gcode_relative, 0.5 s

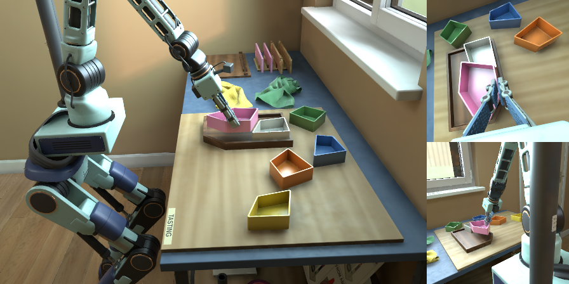R 490 -52 109, 48 1 -88, 0 -100 -2, 4. Base. Camera 435 -1119 642, -1 87 -49, 100 -2 -5

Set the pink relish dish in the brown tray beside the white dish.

G91 G1 X0.2 Y-0.8 Z-12.7 A0.3 B-0.1 C0.0 S0.0
